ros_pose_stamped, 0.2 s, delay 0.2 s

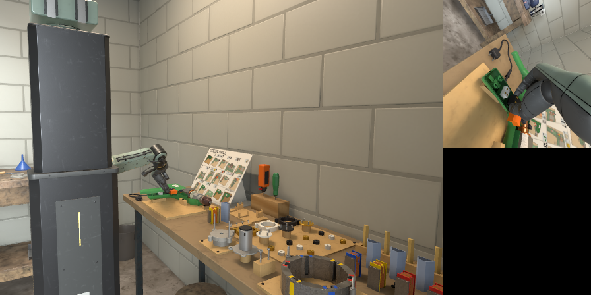R 263 -486 69, 3 -47 -88, 100 -4 5, 10, tips 20 36 148, 21 76 150, 8 54 76, -14 52 68. Base. Camera -1209 154 431, 83 -56 -9, -56 -83 1
pose: {position: {x: 0.2629, y: -0.4856, z: 0.0688}, orientation: {x: 0.705, y: 0.667, z: -0.155, w: 0.184}}
gripper: {position: 0.0096}
thumb: {thumb_x: 0.0196, thumb_y: 0.0363, thumb_z: 0.1481}
index: {index_x: 0.0206, index_y: 0.0758, index_z: 0.1504}
middle: {middle_x: 0.0083, middle_y: 0.0543, middle_z: 0.0759}
ring: {ring_x: -0.0135, ring_y: 0.0522, ring_z: 0.0675}
base: {forward: 0.0000, left: 0.0000, turn_left: 0.000}

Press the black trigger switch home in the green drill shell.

pose: {position: {x: 0.2624, y: -0.4867, z: 0.0719}, orientation: {x: 0.703, y: 0.684, z: -0.139, w: 0.140}}
gripper: {position: 0.0000}
thumb: {thumb_x: 0.0212, thumb_y: 0.0538, thumb_z: 0.1425}
index: {index_x: 0.0237, index_y: 0.0577, index_z: 0.1441}
middle: {middle_x: 0.0082, middle_y: 0.0535, middle_z: 0.0765}
ring: {ring_x: -0.0135, ring_y: 0.0523, ring_z: 0.0676}
base: {forward: 0.0001, left: 0.0000, turn_left: 0.000}
